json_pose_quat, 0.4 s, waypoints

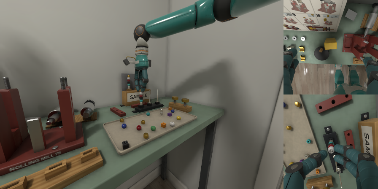R 542 -304 892, 1 1 -100, 98 -19 1, 12, tips 0 -15 146, 12 14 147, -12 14 147. L 509 225 1079, 0 0 -100, 0 -100 0, 126, tips 0 75 145, 12 -74 147, -12 -74 147. Base. Head -34 10. Camera 170 -53 945, 81 -55 -18, -56 -83 0
{"right": {"position": [0.542, -0.304, 0.892], "rotation": [0.000, -0.773, -0.635, -0.005], "gripper": 0.012, "thumb": [0.000, -0.015, 0.146], "index": [0.012, 0.014, 0.147], "middle": [-0.012, 0.014, 0.147]}, "left": {"position": [0.509, 0.225, 1.079], "rotation": [0.000, 1.000, 0.000, 0.000], "gripper": 0.126, "thumb": [0.000, 0.075, 0.145], "index": [0.012, -0.074, 0.147], "middle": [-0.012, -0.074, 0.147]}, "base": [0.000, 0.000, 0.000], "head": [-0.599, 0.183]}

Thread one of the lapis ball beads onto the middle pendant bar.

{"right": {"position": [0.495, -0.244, 0.899], "rotation": [-0.001, -0.748, -0.664, -0.003], "gripper": 0.013, "thumb": [0.000, -0.016, 0.146]}}
